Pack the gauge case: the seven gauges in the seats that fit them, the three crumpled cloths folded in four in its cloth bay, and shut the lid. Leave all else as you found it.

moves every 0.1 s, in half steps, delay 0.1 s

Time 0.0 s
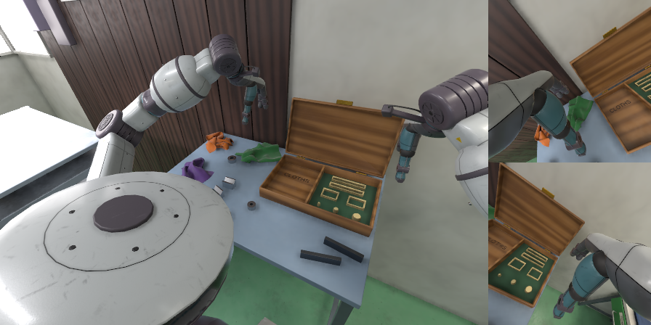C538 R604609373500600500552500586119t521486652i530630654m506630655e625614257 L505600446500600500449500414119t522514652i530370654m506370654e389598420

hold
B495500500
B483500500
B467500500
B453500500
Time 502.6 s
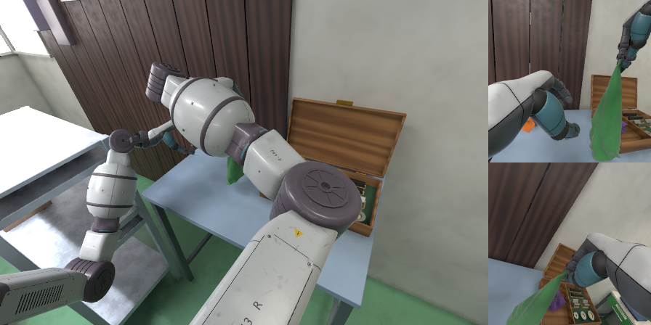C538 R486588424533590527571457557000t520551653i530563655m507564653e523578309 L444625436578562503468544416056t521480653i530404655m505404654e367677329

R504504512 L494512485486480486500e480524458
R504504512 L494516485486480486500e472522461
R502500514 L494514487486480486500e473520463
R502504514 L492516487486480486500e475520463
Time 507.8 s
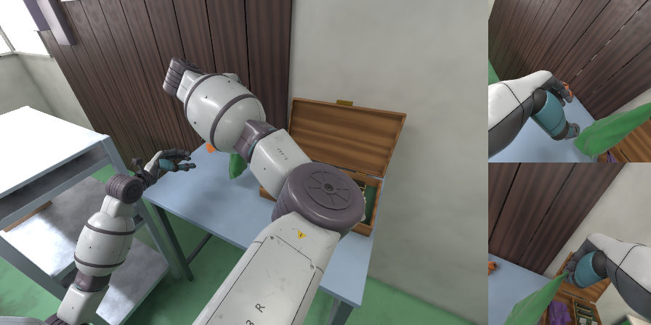C538 R489588434528591530554459574000t519551653i530563655m507564653e527578306 L438637425587531538540499408056t521480653i530404655m505404654e361691297

R505484493494470499500
R503488494496470499500
R505488493496472499500
R505490493496472499500
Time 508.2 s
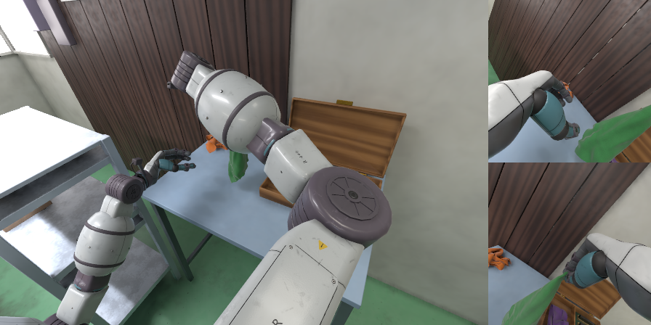C538 R489586433524592532537461584000t519551653i530563655m507564653e533577301 L438637425587531538540499408056t521480653i530404655m505404654e361691297

R503490495494472499500
R501492496494472497500
R501494496493474495500e520490481
R501498496495474493500
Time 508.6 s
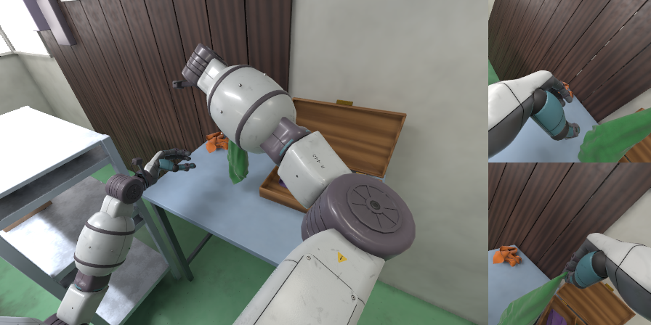C538 R490584432520593532521464591000t519552653i530563655m507564653e536576298 L438637425587531538540499408056t521480653i530404655m505404654e361691297

R501498496495472493500
R501498496493472495500
R501498496493474495500
R501498496493474493500
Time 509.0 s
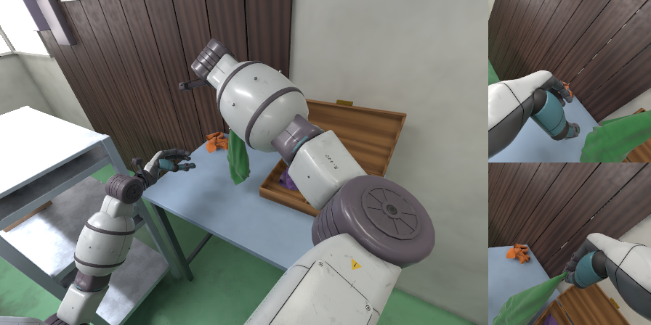C538 R490584431519593532499468595000t519552653i530562655m507564653e539575295 L438637425587531538540499408056t521480653i530404655m505404654e361691297

R501498496495474493500
R502496498495472493500
R502498498493472493500e505488493
R501498496493474493500
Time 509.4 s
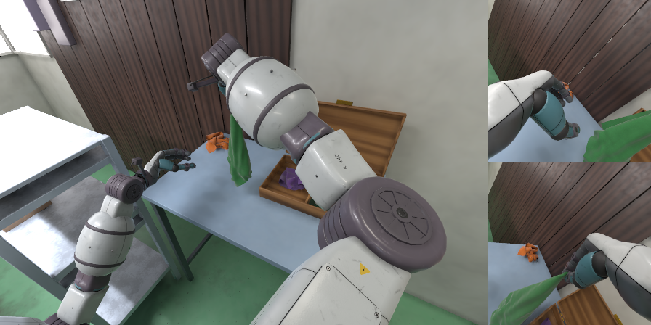C538 R490583430519593531479473594000t519552653i530562655m507564653e541573294 L438637425587531538540499408056t521480653i530404655m505404654e361691297

R501498496493474493500
R501500496493474493500
R502498498495472493500
R502498498495472493500
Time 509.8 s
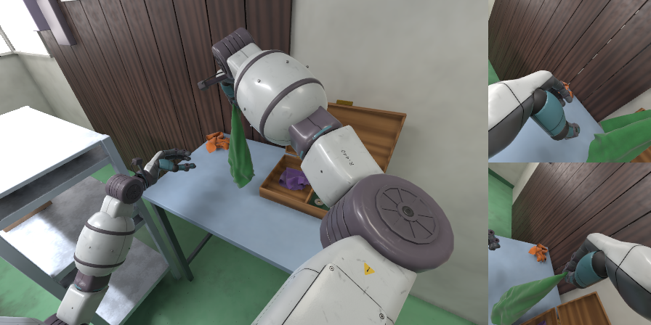C538 R490583429518593530463478590000t519552653i530562655m507564654e541572293 L438637425587531538540499409056t521480653i530404655m505404654e361691297

R499500496493474493500
R499498496493474493500
R499498496493474491500
R502500498495474491500
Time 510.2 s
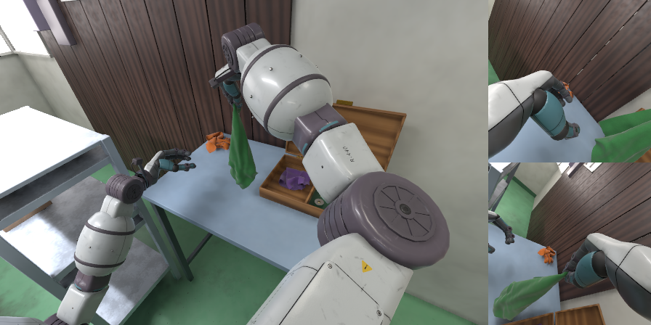C538 R490583429518594530445484582000t518552653i530562655m507565654e540572294 L438637425587531538540499409056t521480653i530404655m505404654e361691297

R502500498495474493500
R502502498495474493500e489492512
R502502500495474493500
R500500498495472491500
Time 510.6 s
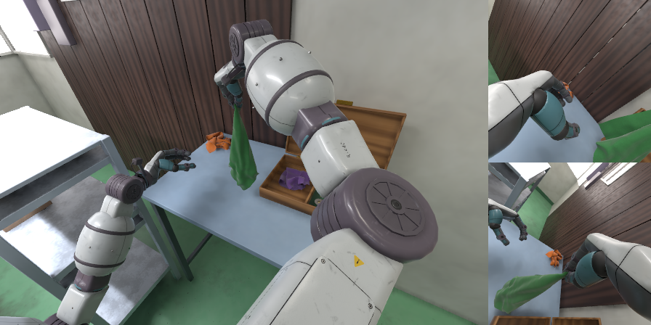C538 R490583428518594530428492569000t518552653i530562655m507565654e537571297 L438637425587531538540499409056t521480653i530404655m505404654e361691297

R500502498493472491500
R500502498493474491500
R500502500495474493500
R500502498495474493500
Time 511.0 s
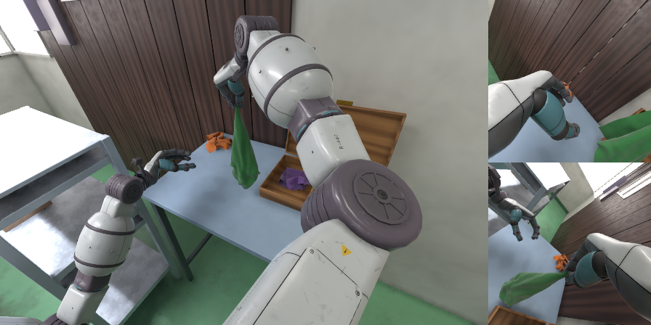C538 R490583428518594530416499554000t518552653i530562655m507565654e534570300 L438637425587531538540499409056t521480653i530404655m505404654e361691297

R502500498495474491500
R500500498495474491500
R500500498495474491500
R500502498493474491500 L500500500
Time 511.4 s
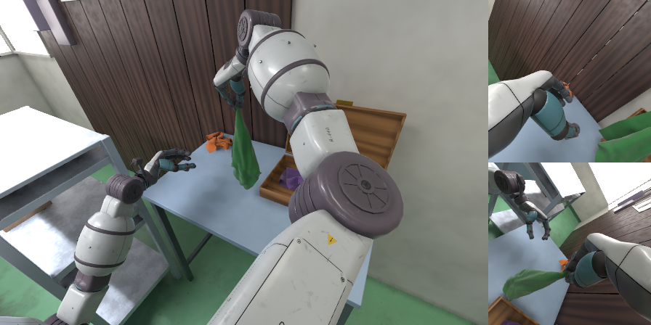C538 R491584427518594530408505539000t518552653i530562655m507565654e531569303 L438637425587531538540499409056t521480653i530404655m505404654e361691297

R500500500493474491500
R500500500495474493500
R500500498495478493500e478482515
R502502498495484495500
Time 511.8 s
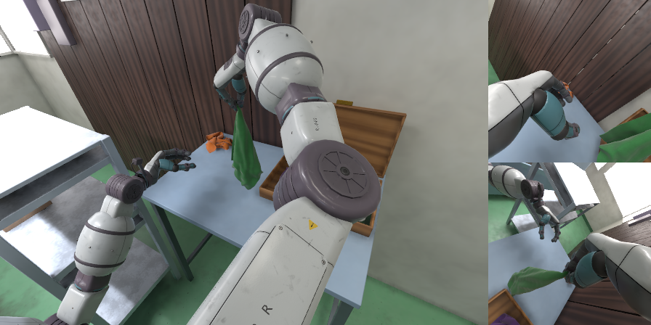C538 R490584427518594530403512521000t518552653i530562655m507565654e525567307 L438637425587531538540499409056t521480653i530404655m505404654e361691297

R500500500497492496500
hold
hold
hold
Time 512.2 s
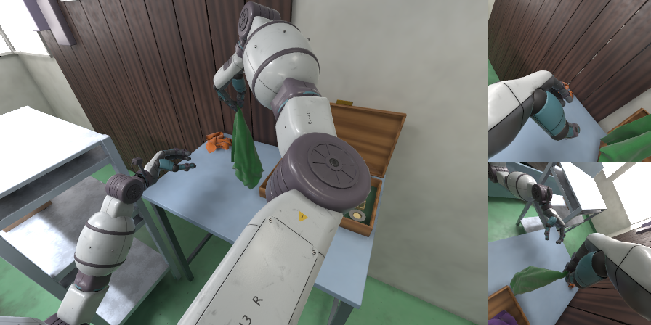C538 R490584427518594529402514513000t518552653i530562655m507565654e523565309 L438637425587531538540499409056t521480653i530404655m505404654e361691297

hold
hold
hold
hold
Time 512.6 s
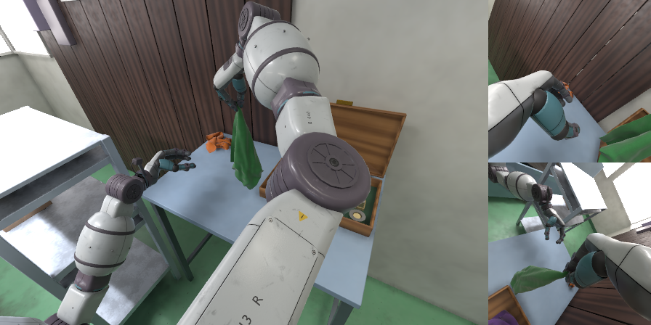C538 R491584427518594529402515513000t518552653i530562655m507565654e523565309 L438637425587531538540499409056t521480653i530404655m505404654e361691297

hold
hold
hold
hold
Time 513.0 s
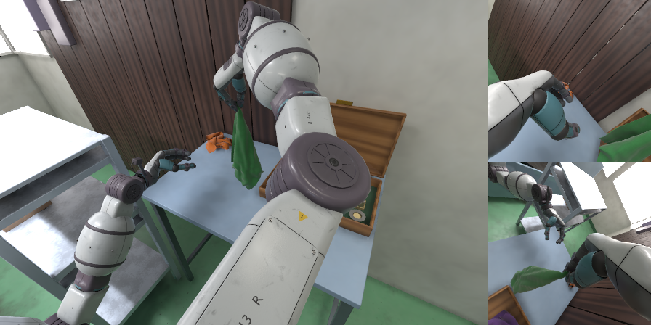C538 R491584427518594529402515513000t518552653i530562655m507565654e523565309 L438637425587531538540499409056t521480653i530404655m505404654e361691297

hold
hold
hold
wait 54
R496500503 L503502504500504498500t500498500i500502500m500502500e479498511
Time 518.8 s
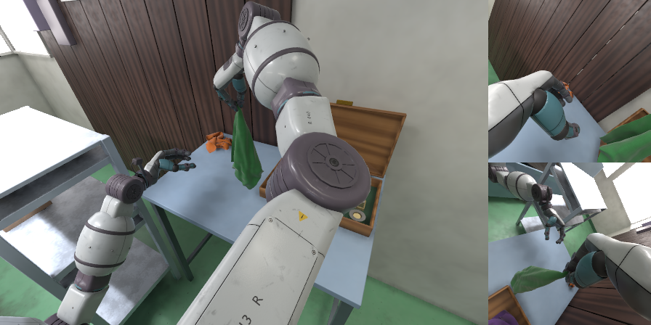C538 R491584427518594529402515513000t518552653i530562655m507565654e523565309 L438637425587531538540499409056t521480653i530404655m505404654e361691297

R493498505 L505502509502508498500t500495500i500505500m500505500e461492524
R485498508 L506504517502512498500i500505500e452488533
R481498511 L507506521500514498500t500501500i500501500m501500500e457486536
R480500513 L507508523500516498500t500494499i500504499m500501500
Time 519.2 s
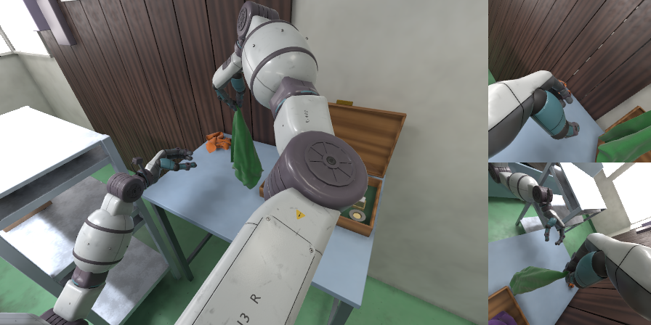C538 R489584428518594529402514514000t518552653i530562655m507565654e521564310 L440638427590530533535499406047t522476653i530409655m505408654e353689303

R480500513 L507508523502516498500t500499500i500501500
R480498513 L509506523502516498500t500498500i500502500m500501500
R479500511 L509506521500516498500t500492499i500506499m500503499
R479498511 L509506521500516498500t500499500i500501500m501500500
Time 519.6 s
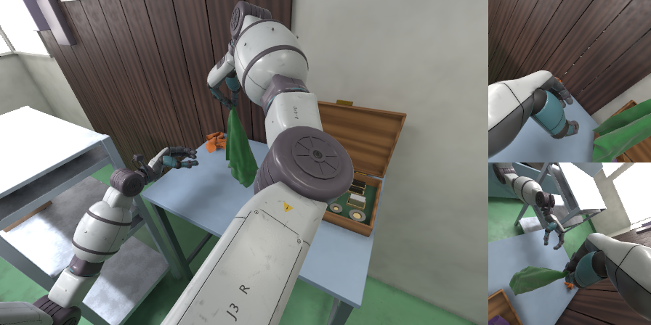C538 R485584431518594529402514514000t518552653i530562655m507565654e517563312 L442639431593529523524499403044t521474653i530411654m506409654e345685310

R479500511 L507506523501516496500t500501500i500498500m500501500
R482498513 L509506523501518496500t500504501m500500501
R482498513 L509506523502516498500
R483498510 L507506519500512498500
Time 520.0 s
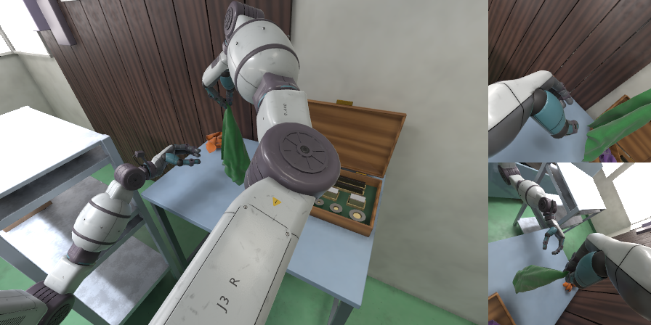C538 R480583433518594529402514513000t518552653i530562655m507565654e513563315 L444641435596527511512499401043t521474653i530410654m506410654e338680319

R489500508 L504504514500510498500
R494500503 L503500506
L500500502
hold
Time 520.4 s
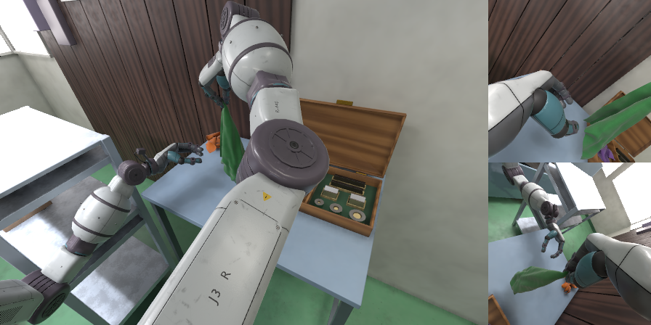C538 R478583434518594529402515513000t518552653i530562655m507565654e512562316 L445641437596526506506499400044t521474653i530410654m506410655e335678322

hold
hold
hold
hold
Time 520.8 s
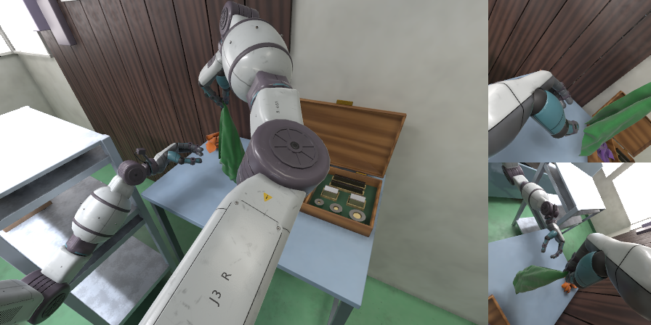C538 R478583434518594529402515513000t518552653i530562655m507565654e512562316 L445641437596526506506499400044t521474653i530410654m506410655e335678322

hold
hold
hold
hold
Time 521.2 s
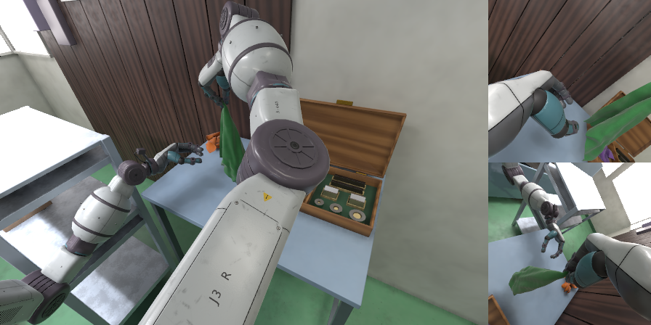C538 R478583434518594529402515513000t518552653i530562655m507565654e512562316 L445641437596526506506499400044t521474653i530410654m506410655e335678322

hold
hold
hold
hold
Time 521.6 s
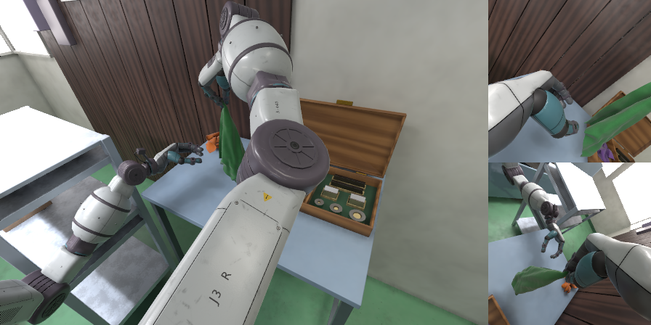C538 R478583434518594529402515513000t518552653i530562655m507565654e512562316 L445641437596526506506499400044t521474653i530410654m506410655e335678322

hold
hold
hold
hold
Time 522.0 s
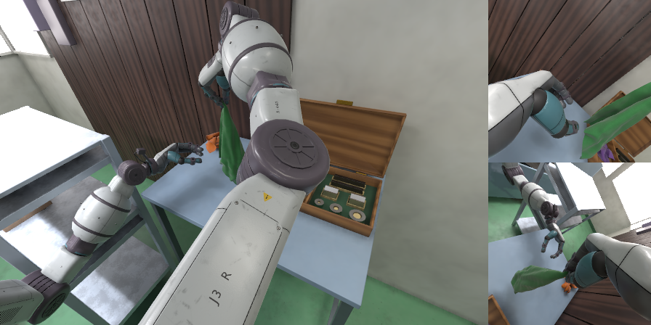C538 R478583434518594529402515513000t518552653i530562655m507565654e512562316 L445641437596526506506499400044t521474653i530410654m506410655e335678322

hold
hold
hold
hold
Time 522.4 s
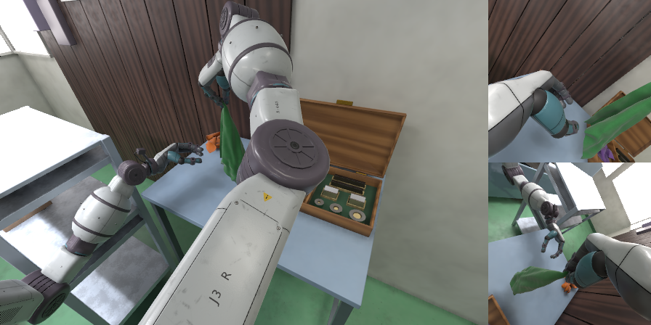C538 R478583434518594529402515513000t518552653i530562655m507565654e512562316 L445641437596526506506499400044t521474653i530410654m506410655e335678322

hold
hold
L506500501t500498500m500501500
L514500500t500494500i500503500m500505500
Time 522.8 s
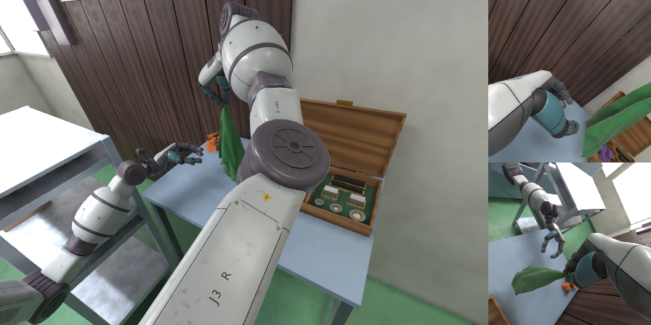C538 R478583434518594529402515513000t518552653i530562655m507565654e512563316 L445641437596526506506499400044t521474653i530410654m506410655e336678322

L524502501i500504500m500505500
L531502502t500495500m500505500
L535502501i500504500m500503500
L535502501i500500501m500501499
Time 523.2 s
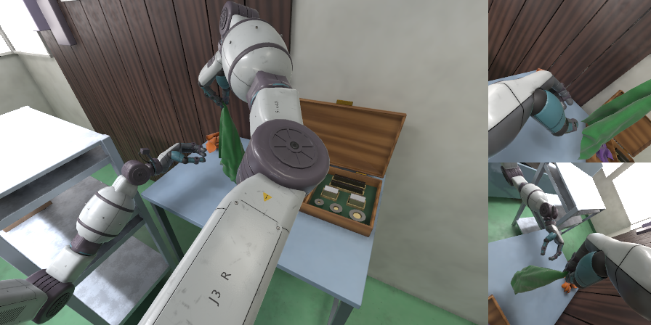C538 R478583434518594529402515513000t518552653i530562655m507565654e512562316 L449642438596526506506499400034t522468653i530414654m506415655e339679322

L535504501t500493498i500504499m500503499
L533502502t499500500i500501500m500501500
L533500502t500501500i500502500m500500501
L533502502
